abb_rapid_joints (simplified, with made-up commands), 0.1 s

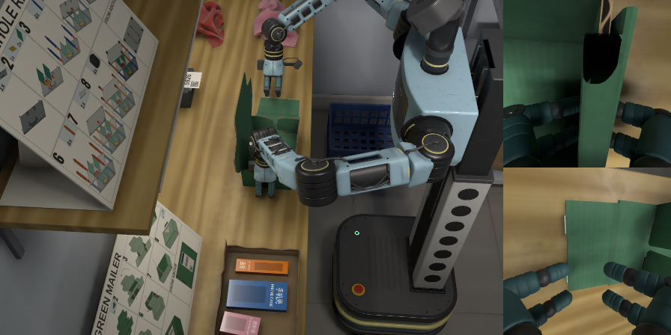R joints 98 63 -119 97 -69 59 114, 470 -265 834, 0 34 -94, 0 94 34, 34, tips 19 -25 110, 19 25 110, -19 25 110, -19 -25 110. L joints 93 24 -118 91 93 -63 -24, 468 88 793, 0 0 -100, -1 100 0, 5, tips 19 11 106, 19 -10 106, -19 -12 106, -19 8 108. Torso joints 661. Base. Camera 372 1148 2235, 8 -62 -78, -100 -9 -3
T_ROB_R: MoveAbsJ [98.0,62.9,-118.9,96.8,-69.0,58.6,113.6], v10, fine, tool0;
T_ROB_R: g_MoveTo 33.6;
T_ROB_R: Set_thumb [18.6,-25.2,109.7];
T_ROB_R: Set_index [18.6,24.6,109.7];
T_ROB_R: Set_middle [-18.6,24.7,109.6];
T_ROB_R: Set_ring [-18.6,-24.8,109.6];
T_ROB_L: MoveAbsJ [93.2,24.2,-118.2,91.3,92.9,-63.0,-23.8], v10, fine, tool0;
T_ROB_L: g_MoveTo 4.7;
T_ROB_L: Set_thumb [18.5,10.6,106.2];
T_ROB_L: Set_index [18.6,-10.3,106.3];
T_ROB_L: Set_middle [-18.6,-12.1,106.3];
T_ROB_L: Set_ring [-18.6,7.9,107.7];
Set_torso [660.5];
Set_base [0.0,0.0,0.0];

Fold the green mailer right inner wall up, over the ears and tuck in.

T_ROB_R: MoveAbsJ [98.3,62.4,-120.6,96.0,-68.4,57.3,112.6], v80, fine, tool0;
T_ROB_R: g_MoveTo 34.0;
T_ROB_R: Set_thumb [18.6,-25.5,109.8];
T_ROB_R: Set_index [18.6,24.8,109.8];
T_ROB_R: Set_middle [-18.6,25.0,110.1];
T_ROB_R: Set_ring [-18.6,-24.6,109.8];
T_ROB_L: MoveAbsJ [92.7,23.8,-118.8,90.8,92.8,-62.3,-23.9], v40, fine, tool0;
T_ROB_L: g_MoveTo 0.0;
T_ROB_L: Set_thumb [18.5,8.2,104.5];
T_ROB_L: Set_index [18.6,-5.0,102.2];
T_ROB_L: Set_middle [-18.6,-5.3,101.6];
T_ROB_L: Set_ring [-18.6,-0.9,100.9];
Set_torso [659.1];
